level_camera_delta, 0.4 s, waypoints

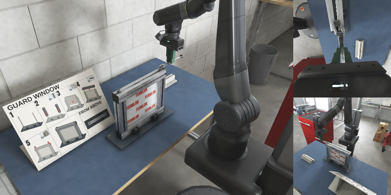R 122 558 1052, -1 100 -1, -71 0 70, 13. Base. Camera 1608, 0 60 80, 100 -1 0

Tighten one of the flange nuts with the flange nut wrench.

R498502493500503500487 B500500500
